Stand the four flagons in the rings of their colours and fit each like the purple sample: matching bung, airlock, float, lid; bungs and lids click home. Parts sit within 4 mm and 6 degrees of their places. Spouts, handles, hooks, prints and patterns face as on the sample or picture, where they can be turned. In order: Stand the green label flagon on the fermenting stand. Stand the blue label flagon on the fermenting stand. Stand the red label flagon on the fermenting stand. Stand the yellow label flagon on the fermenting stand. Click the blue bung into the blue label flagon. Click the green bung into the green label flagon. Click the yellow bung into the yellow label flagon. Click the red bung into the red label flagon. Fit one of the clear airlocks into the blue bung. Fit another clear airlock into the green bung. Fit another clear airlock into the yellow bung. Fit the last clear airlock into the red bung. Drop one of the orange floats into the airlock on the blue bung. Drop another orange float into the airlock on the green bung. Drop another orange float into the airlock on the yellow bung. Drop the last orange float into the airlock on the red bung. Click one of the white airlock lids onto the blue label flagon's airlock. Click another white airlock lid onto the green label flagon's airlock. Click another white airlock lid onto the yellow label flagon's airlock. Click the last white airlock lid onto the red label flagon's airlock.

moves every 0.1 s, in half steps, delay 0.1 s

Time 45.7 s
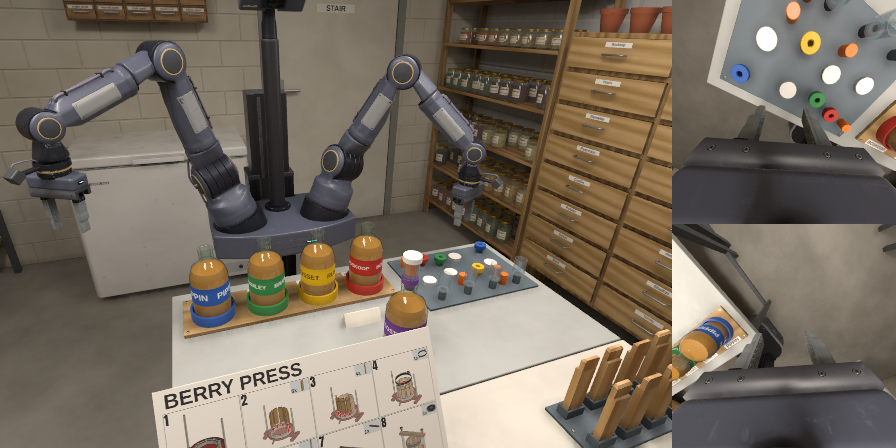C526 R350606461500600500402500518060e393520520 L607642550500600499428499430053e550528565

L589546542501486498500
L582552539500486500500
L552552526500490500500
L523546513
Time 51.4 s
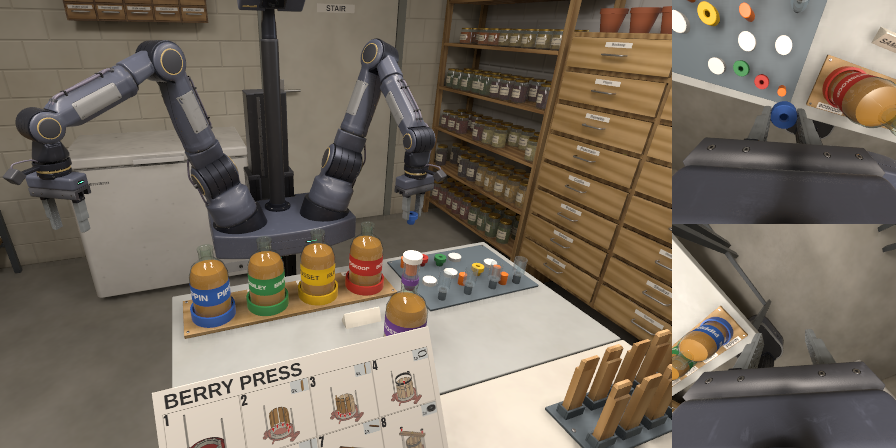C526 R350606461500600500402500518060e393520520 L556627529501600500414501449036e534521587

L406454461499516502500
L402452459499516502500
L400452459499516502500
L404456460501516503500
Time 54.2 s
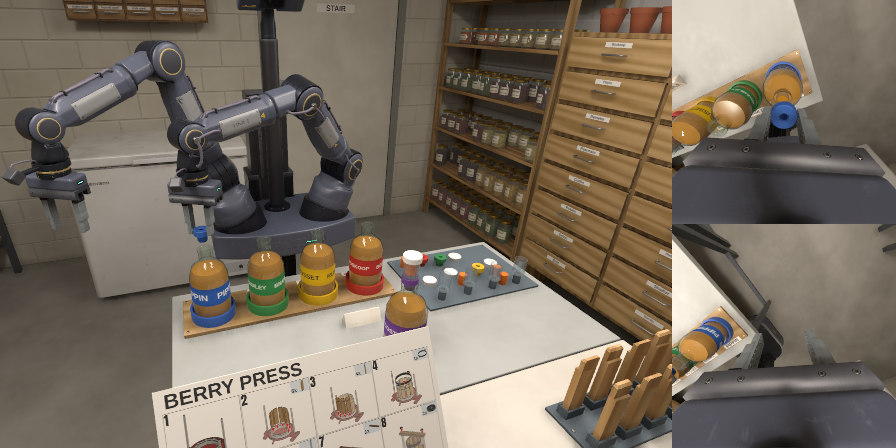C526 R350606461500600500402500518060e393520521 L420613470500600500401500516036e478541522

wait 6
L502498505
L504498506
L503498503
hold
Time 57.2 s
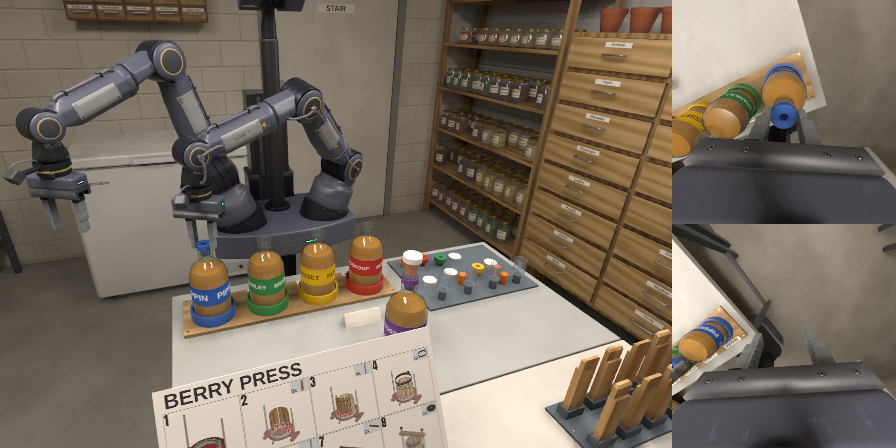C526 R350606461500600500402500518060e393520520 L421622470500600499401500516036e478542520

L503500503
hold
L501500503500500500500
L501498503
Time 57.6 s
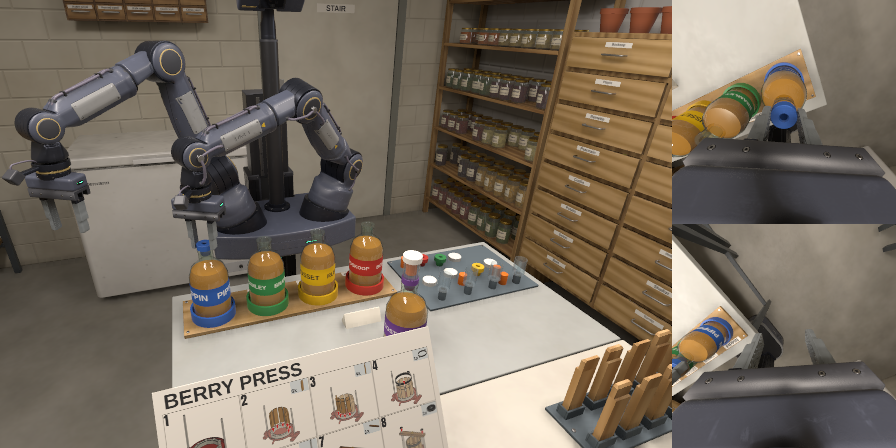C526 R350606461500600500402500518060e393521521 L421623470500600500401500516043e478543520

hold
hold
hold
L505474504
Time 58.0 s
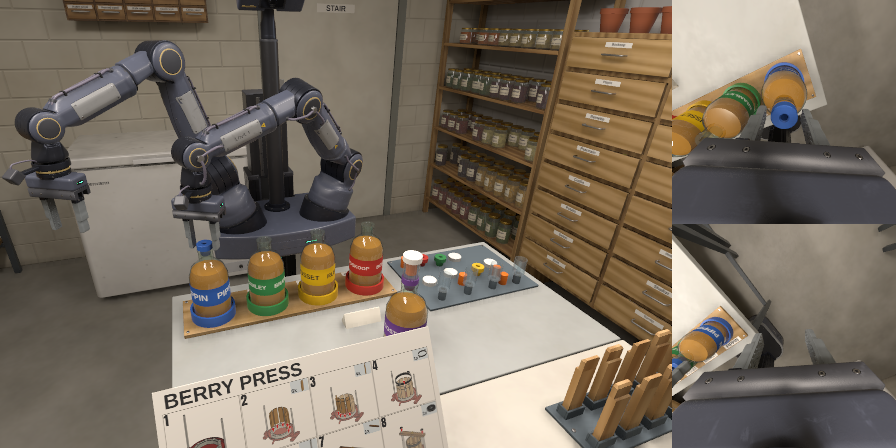C526 R350606461500600500402500518060e393520521 L421622470500600500401500516050e478543520

L514454507
L545452521500494500500
L577468533500490500500
L598480541500488500500
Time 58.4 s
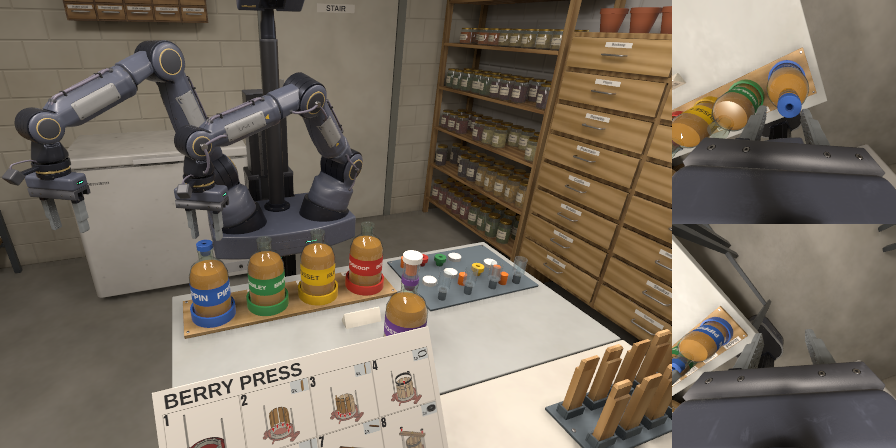C526 R350606461500600500402500518060e393520521 L425616472500600500401500515050e482538523

L601492544500488500500
L604498543500488500500
L604498543500486500500
L601498544500486500500
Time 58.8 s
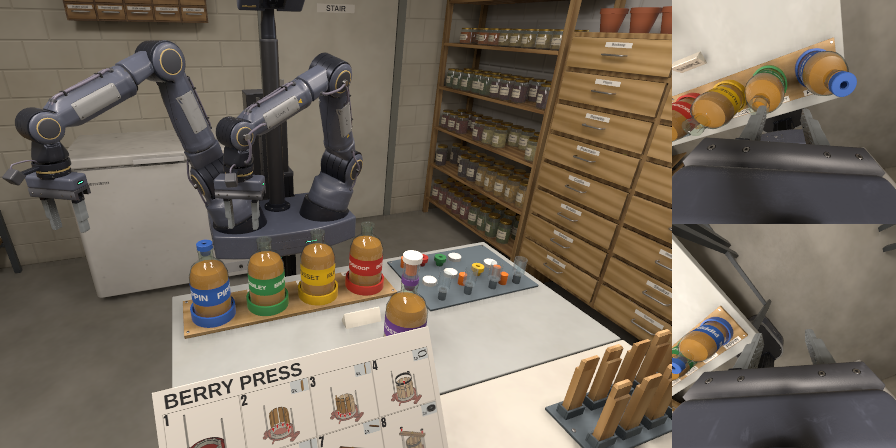C526 R350606461500600500402500518060e393520521 L447613481500600500400500506050e499527533

L601498544501486498500
L602498542501484498500
L602498542500484500500
L606500543500484500500
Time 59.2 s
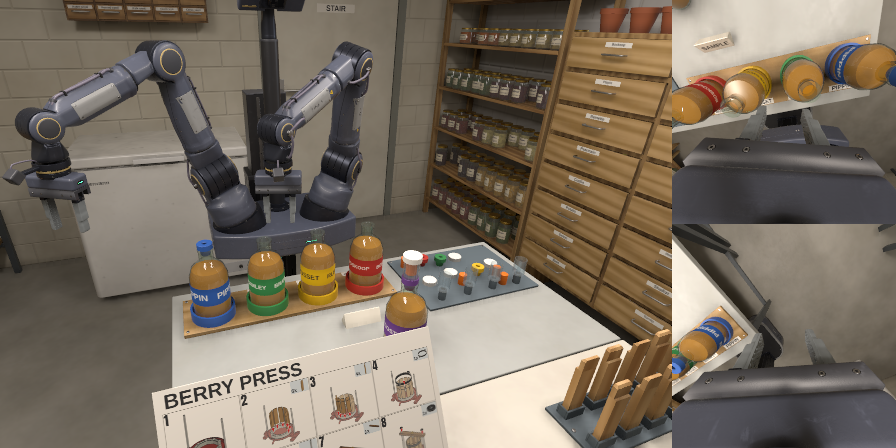C526 R350606461500600500402500518060e393520520 L468613489500600500400500494050e513521545

L604500543501484498500
L604498543503484499500
L600498541502484501500
L604500543500482500500
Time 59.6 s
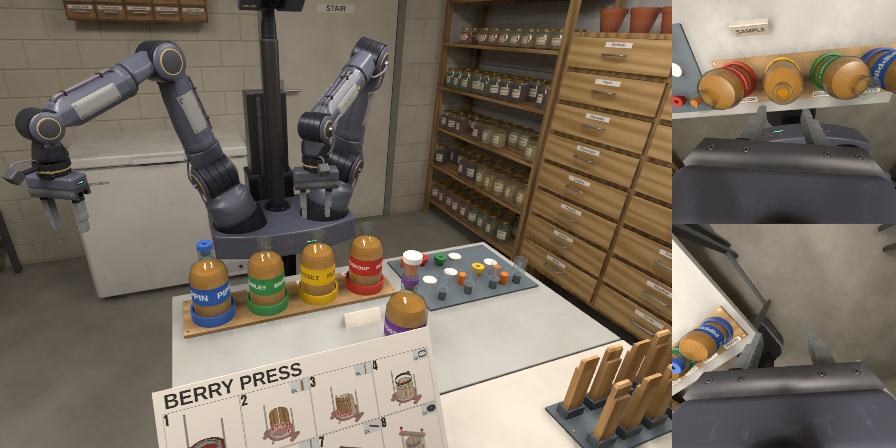C526 R350606461500600500402500518060e393520520 L493613499499600500402499481050e527519563

L605500545501484498500
L601500544501484498500
L604502543501482498500
L602508542501484498500
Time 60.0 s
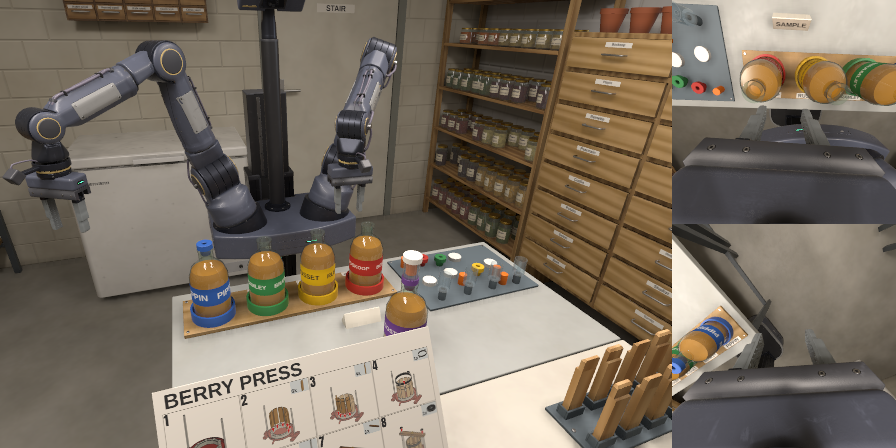C526 R350606461500600500402500518060e393520520 L513613507499600500405499470050e532520575

L602516542500484500503
L600524541500484500500
L600530541501482498500
L596538540501484498500
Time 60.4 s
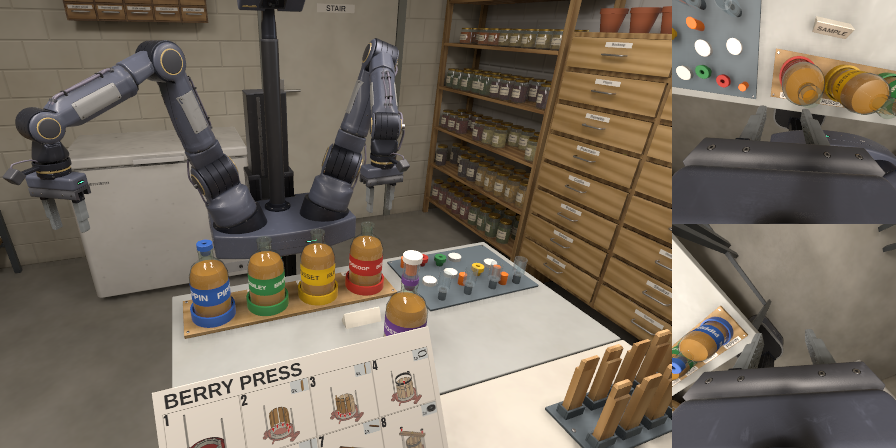C526 R350606461500600500402500518060e393520520 L537617517499600500410499457050e534521586

L594546539501484498500
L587552535501484498500
L586556534499486497500
L587560535498486499500
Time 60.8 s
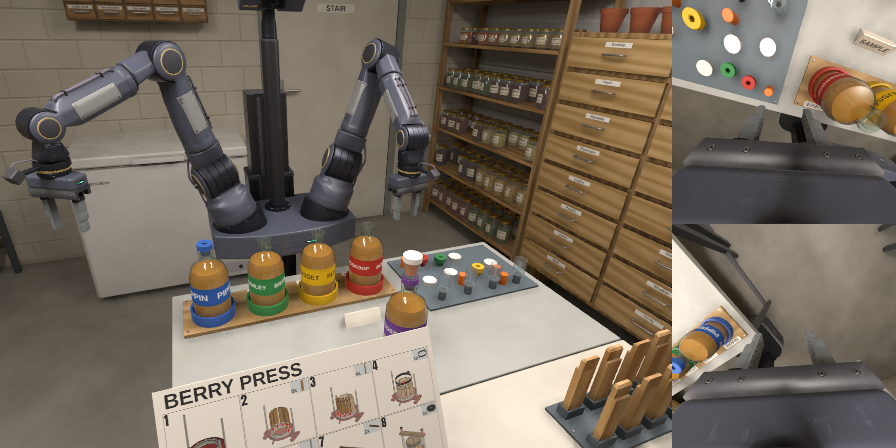C526 R350606461500600500402500518060e393520520 L554626524499600501415500448053e534521583

L585562536500486500500
L583562535501486498500
L582562532501488498500
L578566531499488497500
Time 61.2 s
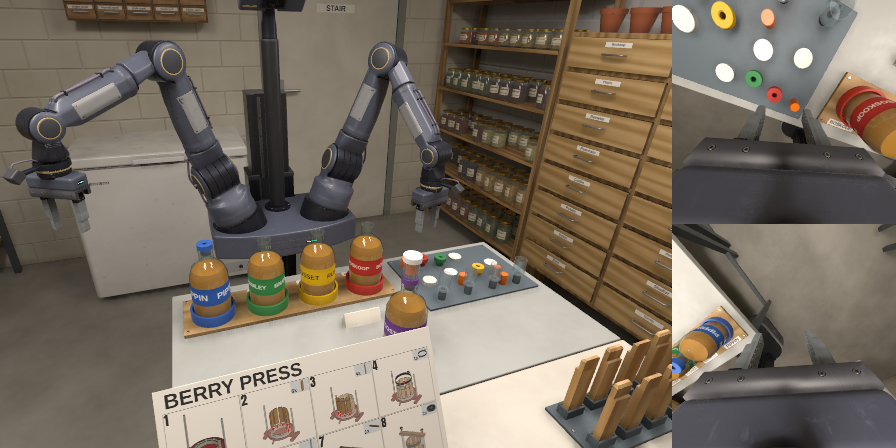C526 R350606461500600500402500518060e393520520 L575641532499600500421500438053e542524566

L567566527498488499500
L544562520500492500500
L520550510
L505526504
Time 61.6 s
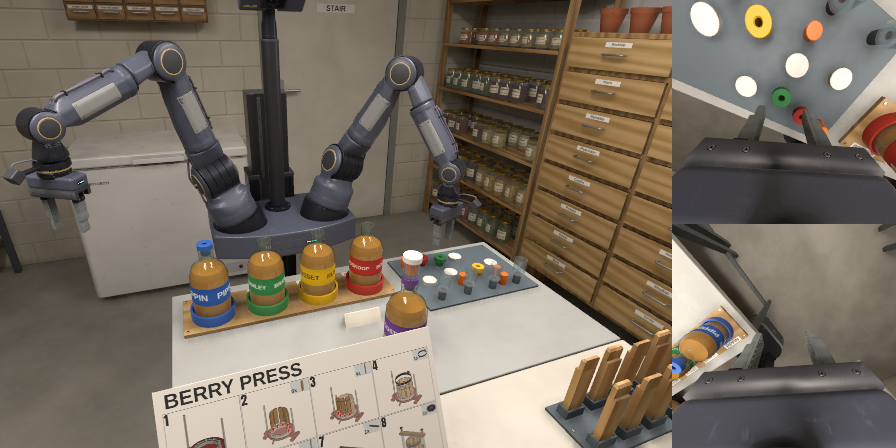C526 R350606461500600500402500518060e393520520 L587654537499600500426500433053e550530558

L499508502
hold
hold
hold
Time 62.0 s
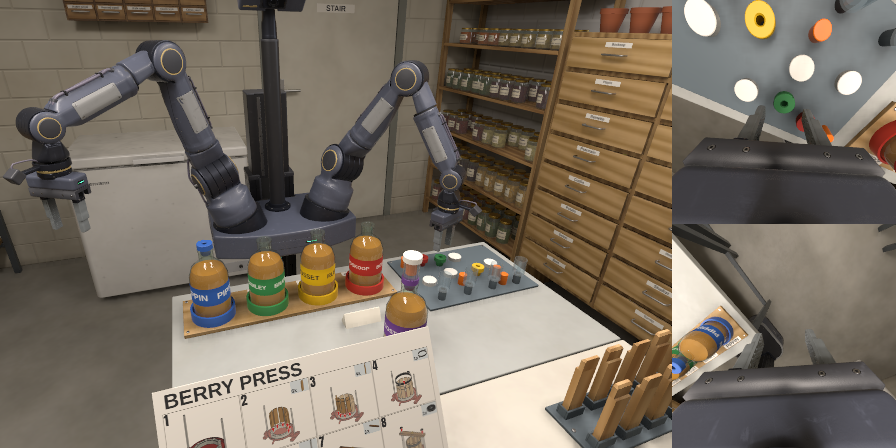C526 R350606461500600500402500518060e393520520 L587658537499600500426500433053e553532556

hold
hold
L498498499
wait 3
L499514502
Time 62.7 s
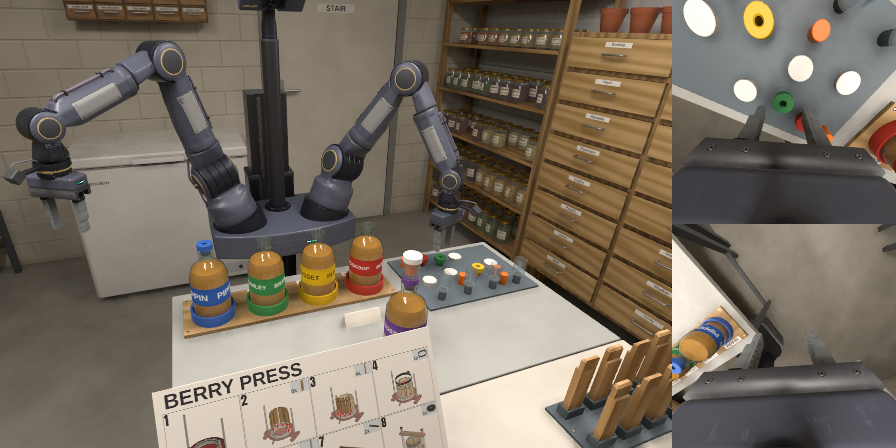C526 R350606461500600500402500518060e393520520 L587657537499600500426500433053e552532556

L499530502
L499540502500498500500
L499542502
L499534502
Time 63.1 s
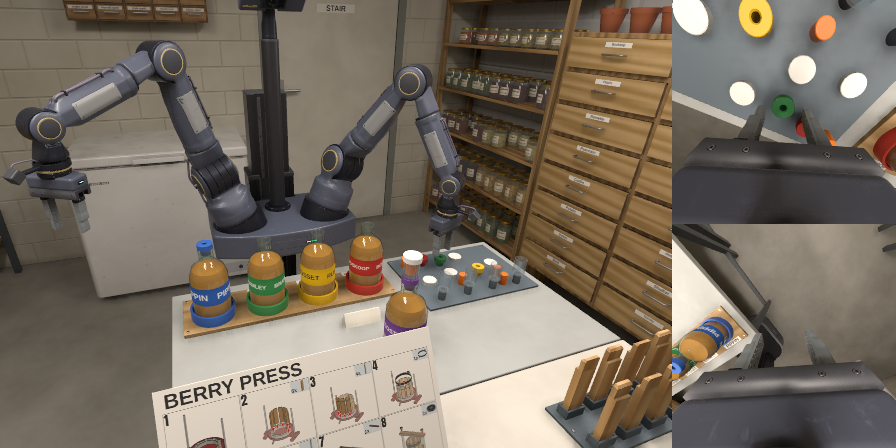C526 R350606461500600500402500518060e393520520 L587663537499600501426500433053e556535553

L499524502
L499512502
hold
hold
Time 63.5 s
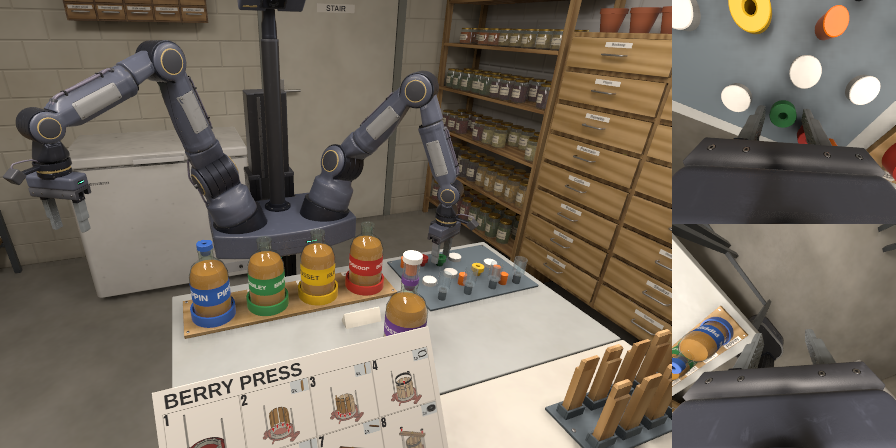C526 R350606461500600500402500518060e393520520 L587669537500600500426500433053e559538551

L499498502498500499460
L499500502498500499460
L499500502500500500460
L497498501500500500460
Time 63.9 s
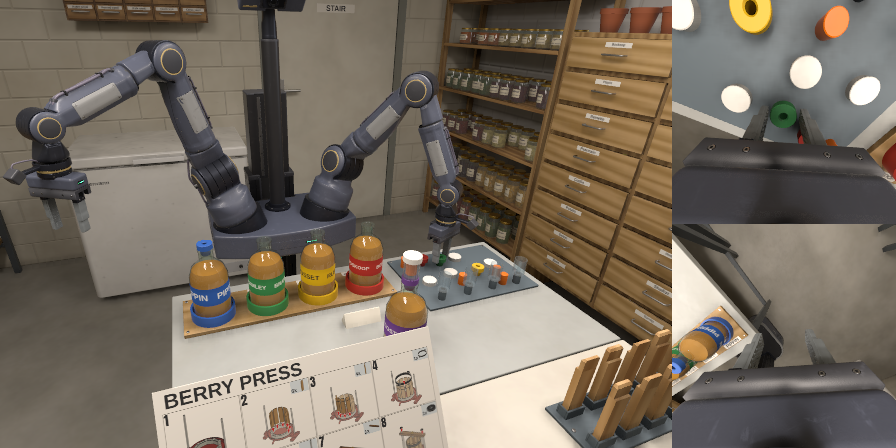C526 R350606461500600500402500518060e393520520 L587669537500600500426500433038e559538551

L500498500500500500490
L500498500500500500490
L499500502500500500490
hold
hold
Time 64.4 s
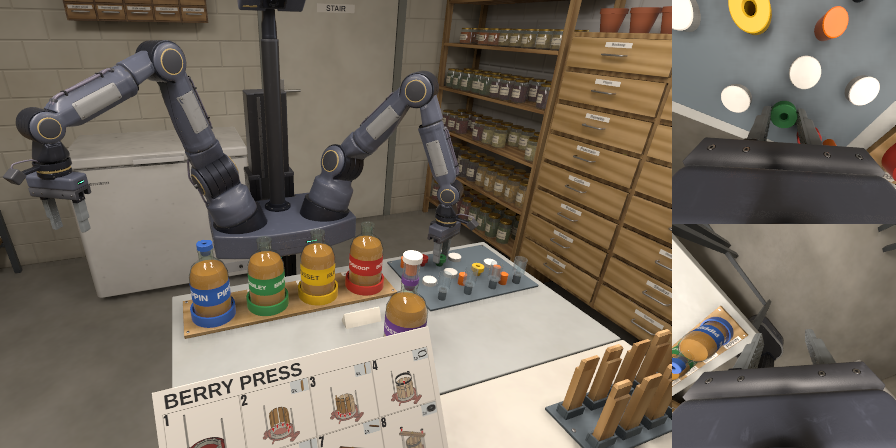C526 R350606461500600500402500518060e393520520 L587669537500600500426500433036e559538551

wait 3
L496474499500502500500
L487446495500504500500
L464426487500508500500
L444418479500510500500
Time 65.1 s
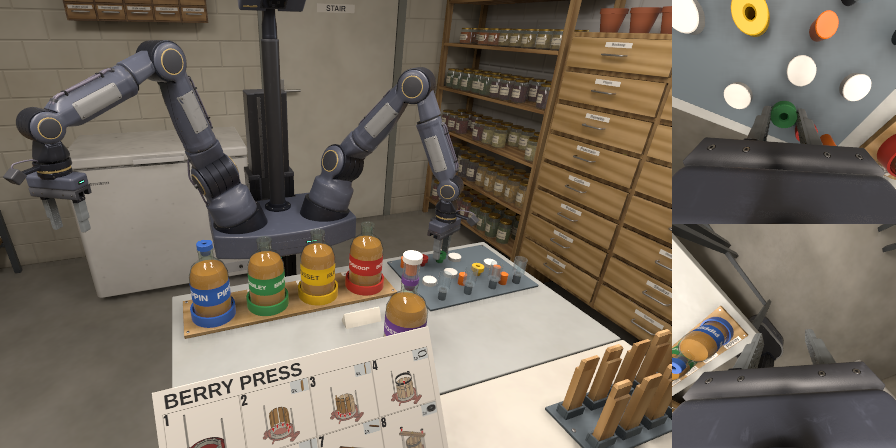C526 R350606461500600500402500518060e393520520 L586663536500600500425500434036e555535553

L429418474500512500500
L423424472500514500500
L419424470502516501500
L419424470502516501500
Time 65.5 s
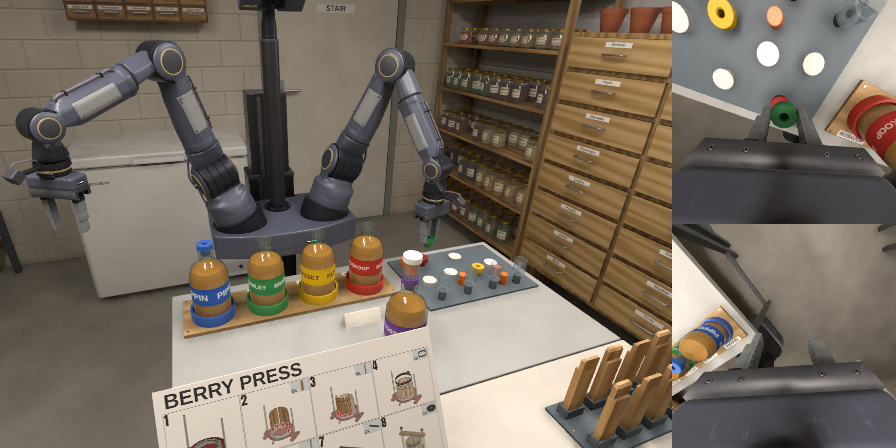C526 R350606461500600500402500518060e393520520 L572646530500600500420500441036e541524564

L420424468499516502500
L422426469499516502500
L420424468499518502500
L420426468500518500500
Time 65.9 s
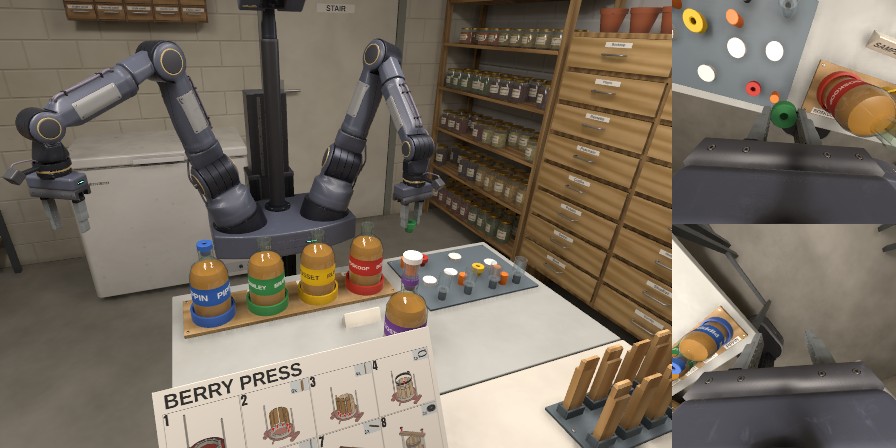C526 R350606461500600500402500518060e393520520 L552628522500600500412500452036e534521582

L420428468500518500500
L418430468499518502500
L413432465501518503500
L411440465501518503500
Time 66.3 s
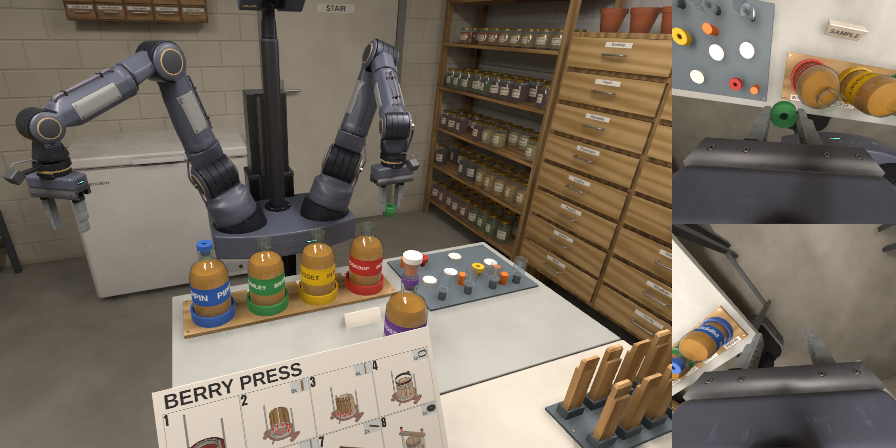C526 R350606461500600500402500518060e393520520 L535612515501600500407500464036e534521586

L405458463499518502500
L399478461499518502500
L396494459500518500500
L394502457500518500500
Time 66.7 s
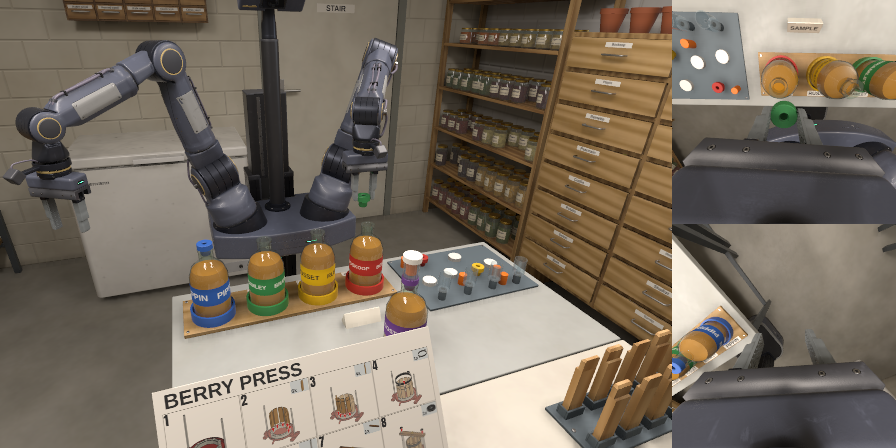C526 R350606461500600500402500518060e393520520 L517605508500600500403500476036e533520580

L392504458499518502500
L392504458499516502500
L396506459497516501500e449498430
L396506459499516502500e442502432
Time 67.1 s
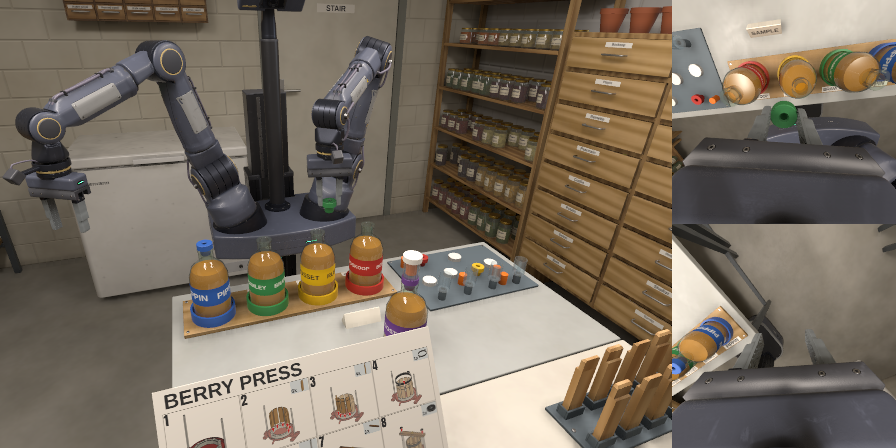C526 R350606461500600500402500518060e393520520 L491606497501600501401501490036e523518560

L396504459499516502500
L398504460499514502500
L399508461497514501500
L407514463497512501500
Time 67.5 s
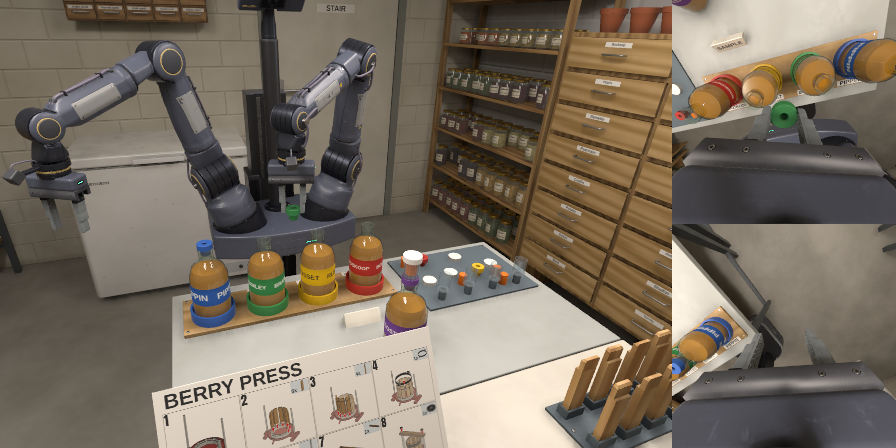C526 R350606461500600500402500518060e393520520 L471607489500600501400500500036e513520549

L431524472499508502500
L459530485499506502500
L483520494
hold
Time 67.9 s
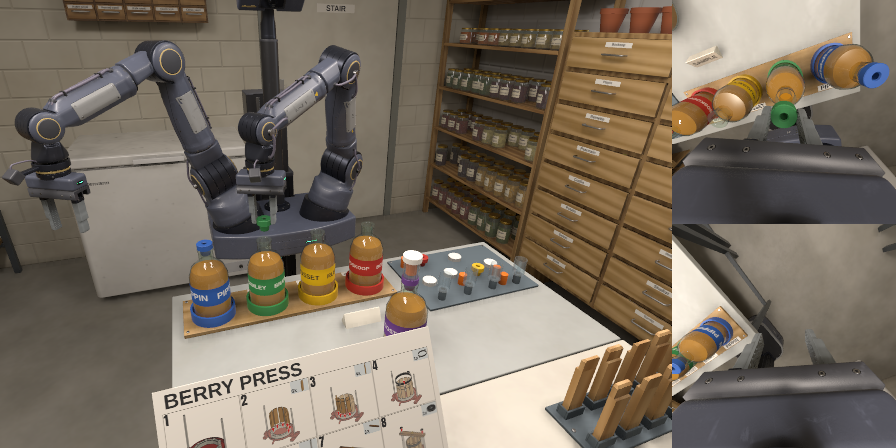C526 R350606461500600500402500518060e393520521 L455612483500600501400500507036e502524538

hold
L501498503
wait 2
L503498503
hold
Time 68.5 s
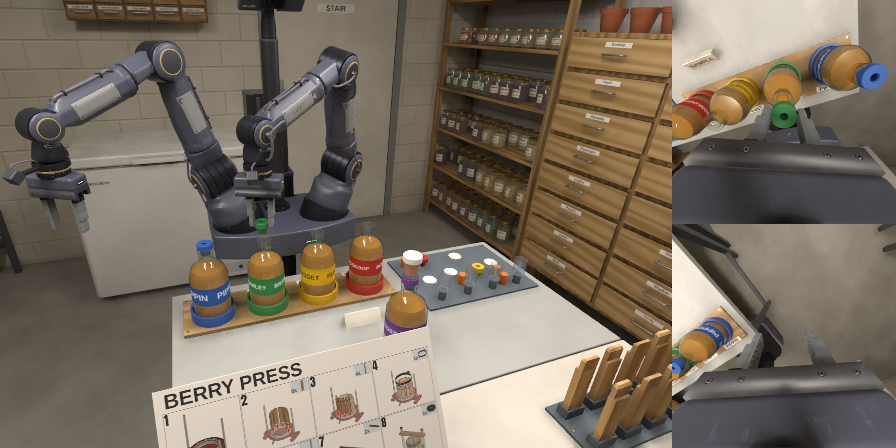C526 R350606461500600500402500518060e393520521 L455613482500600500400500507036e502524538

hold
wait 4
L503514503
L504528501
L504530501
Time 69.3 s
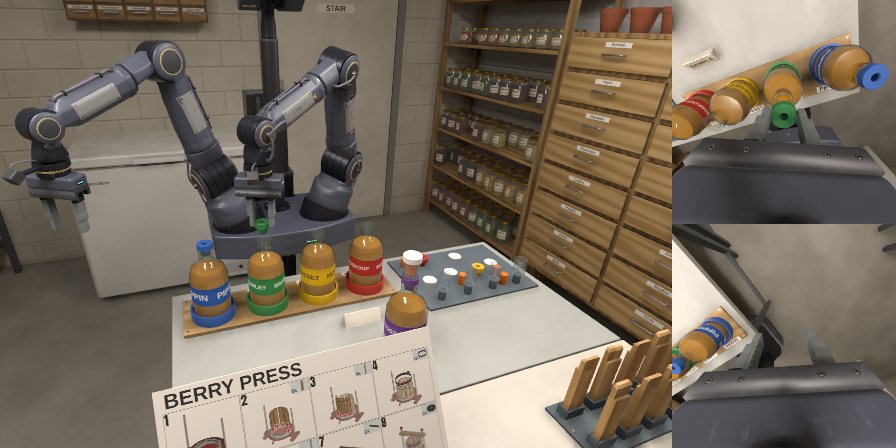C526 R350606461500600500402500518060e393520521 L455614482499600500400499507036e502524538

L501522503
L501520503
L501520503
L503520503
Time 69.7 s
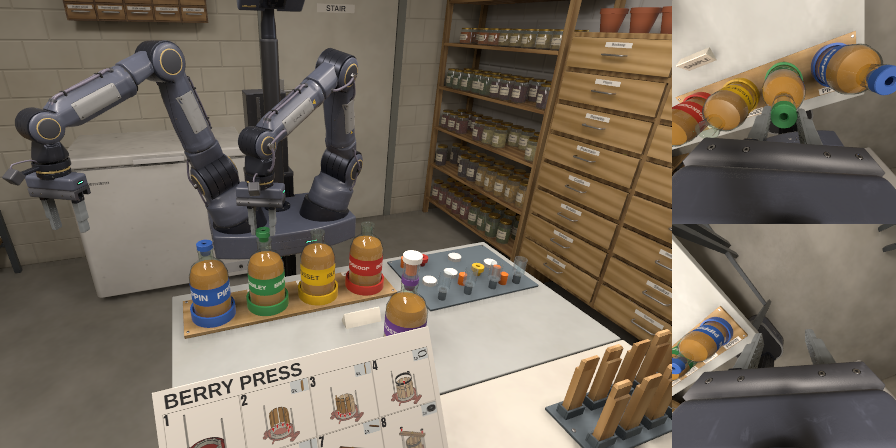C526 R350606461500600500402500518060e393520521 L455620482500600500400500507036e501525536

L501518503
L501518503
L501526503
L501526503
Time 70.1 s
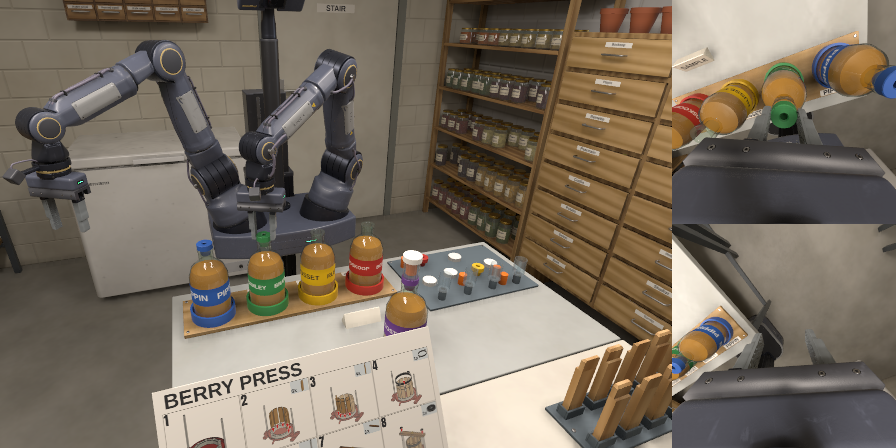C526 R350606461500600500402500518060e393520520 L455622482500600500400500507036e500526534

hold
hold
L501514503
L501502503501500498514
L501500503
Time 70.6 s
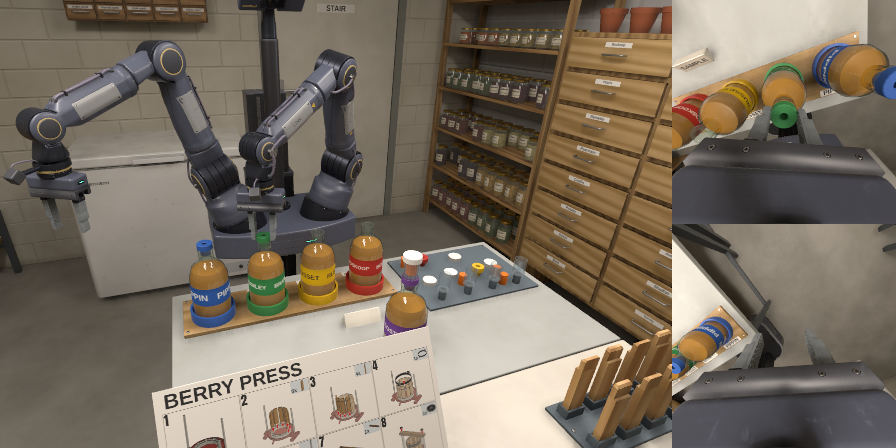C526 R350606461500600500402500518060e393521520 L455622482500600500400500507036e500526535

hold
hold
hold
hold
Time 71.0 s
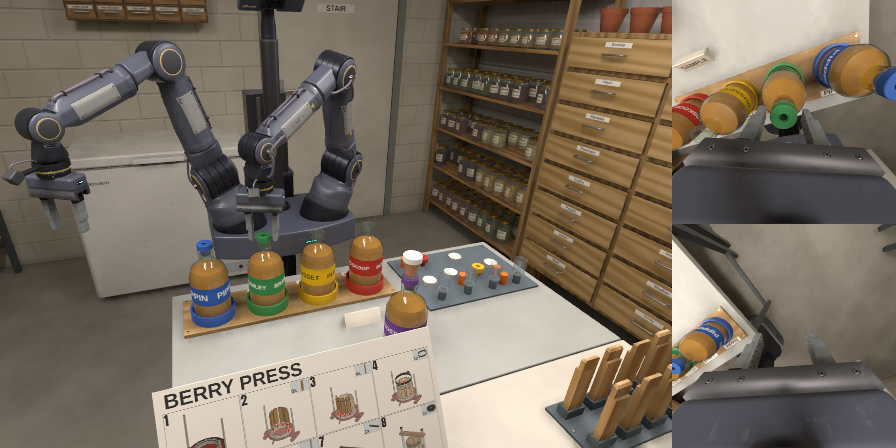C526 R350606461500600500402500518060e393521521 L455623482500600500400500507050e500526535

hold
L505474504
L517450506
L550448514499496502500
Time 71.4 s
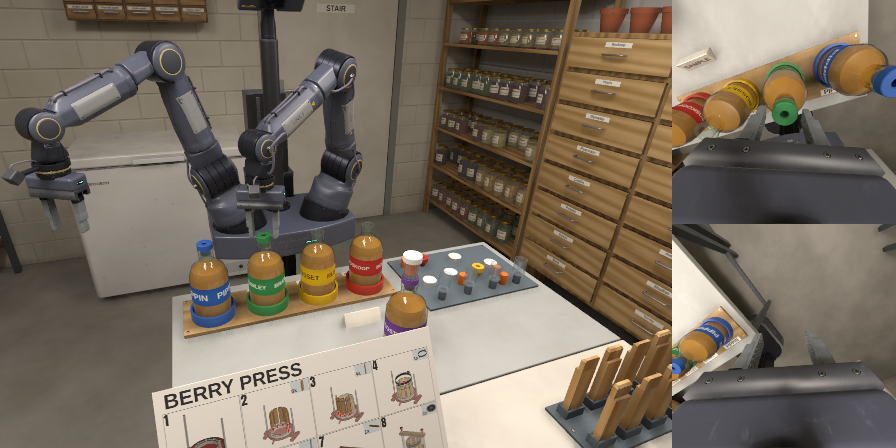C526 R350606461500600500402500518060e393520521 L456619482500600500400500507050e500526535

L583462524500490500500
L604476530500486500500
L608486530500486500500
L610492530500486500500
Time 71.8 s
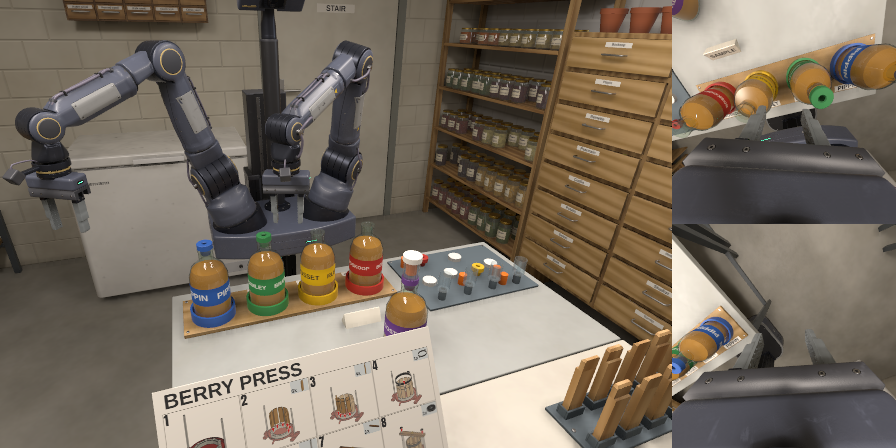C526 R350606461500600500402500518060e393520520 L477612488500600500400500498050e515520548

L610494530501486498500
L612494531501486498500
L612494531500486500500
L612496531500484500500
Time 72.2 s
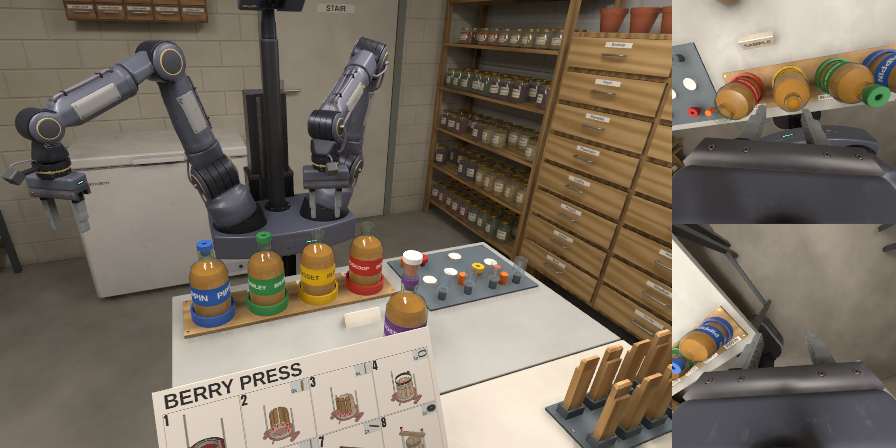C526 R350606461500600500402500518060e393520520 L497611493500600500401500489050e523519557

L610500530500484500500
L609512530503484499500
L605524528501482498500
L605534528501482498500
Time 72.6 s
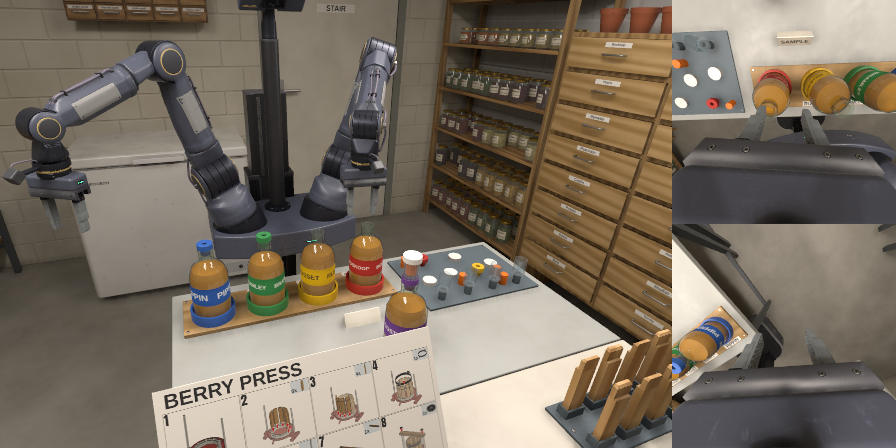C526 R350606461500600500402500518060e393520520 L521612499500600500403500477050e531519568

L605538528500482500500
L602540529500484500500
L600540529498484499500
L600540529499482497500
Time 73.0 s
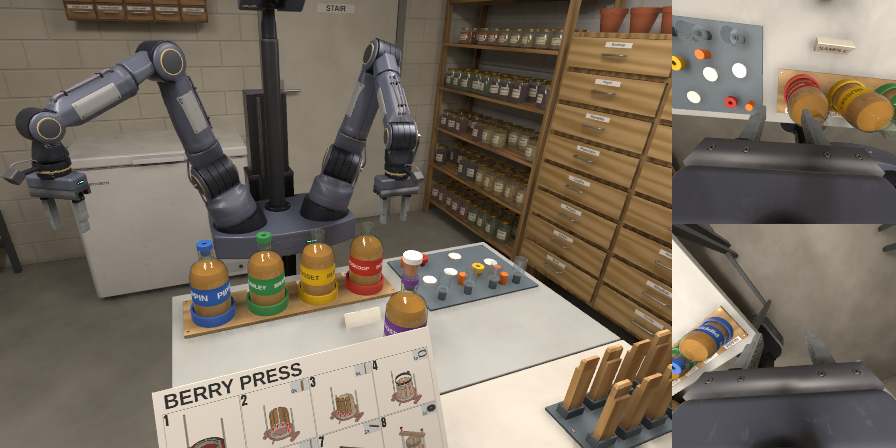C526 R350606461500600500402500518060e393520520 L543621505499600500406499465050e534520571

L603542527501482498500
L603542527501482498500
L601542527500484500500
L599542526500484500500
